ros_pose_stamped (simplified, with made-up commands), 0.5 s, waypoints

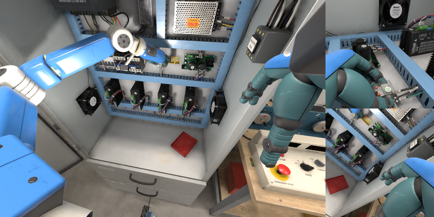R 292 -92 1336, 0 0 -100, 100 0 0, 96, tips 15 -12 123, 21 106 124, 4 106 125. L 694 171 1216, 74 4 -67, -5 100 0, 22, tips 15 -29 125, 21 -66 126, 4 -66 125. Base. Camera 132 20 1492, 69 17 -70, 24 -97 0
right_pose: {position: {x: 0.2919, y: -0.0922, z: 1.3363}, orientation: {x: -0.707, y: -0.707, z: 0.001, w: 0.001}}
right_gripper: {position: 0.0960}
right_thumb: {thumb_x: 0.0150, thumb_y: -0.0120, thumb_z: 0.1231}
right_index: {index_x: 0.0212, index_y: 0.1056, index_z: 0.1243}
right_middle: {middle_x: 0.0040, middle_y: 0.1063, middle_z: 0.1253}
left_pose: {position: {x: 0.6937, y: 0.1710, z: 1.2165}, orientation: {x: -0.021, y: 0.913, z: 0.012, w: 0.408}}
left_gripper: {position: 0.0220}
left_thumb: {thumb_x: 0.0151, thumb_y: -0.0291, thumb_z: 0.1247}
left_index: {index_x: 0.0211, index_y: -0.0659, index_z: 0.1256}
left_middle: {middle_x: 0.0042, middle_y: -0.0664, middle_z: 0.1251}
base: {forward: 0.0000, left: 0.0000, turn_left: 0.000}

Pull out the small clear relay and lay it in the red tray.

right_pose: {position: {x: 0.2926, y: -0.0920, z: 1.3362}, orientation: {x: -0.707, y: -0.707, z: 0.001, w: 0.002}}
left_pose: {position: {x: 0.6843, y: 0.1702, z: 1.2165}, orientation: {x: -0.021, y: 0.913, z: 0.012, w: 0.408}}
left_gripper: {position: 0.0049}
left_thumb: {thumb_x: 0.0210, thumb_y: -0.0729, thumb_z: 0.1013}
left_index: {index_x: 0.0200, index_y: -0.0344, index_z: 0.1114}
left_middle: {middle_x: 0.0049, middle_y: -0.0488, middle_z: 0.1182}
base: {forward: -0.0001, left: -0.0002, turn_left: 0.000}
